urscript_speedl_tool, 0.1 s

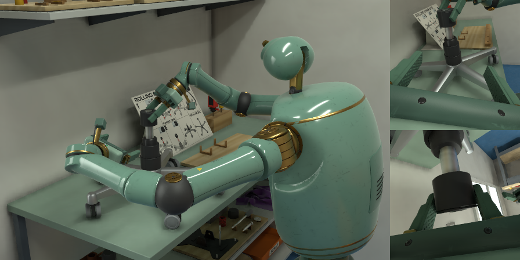R -166 451 1562, -70 62 -35, 45 -1 -89, 57. L -227 472 1327, 33 16 93, 86 34 -37, 100. Base. Camera 750, -1 31 95, 100 2 0

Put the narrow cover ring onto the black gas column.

speedl(in_tool([0.120, 0.001, 0.095, 0.00, 0.00, 0.00]), a=5) # right
rq_move(146) # right
speedl(in_tool([0.000, 0.000, 0.000, 0.00, 0.00, 0.00]), a=5) # left
rq_move(23) # left
set_base([0.000, 0.000, 0.00])
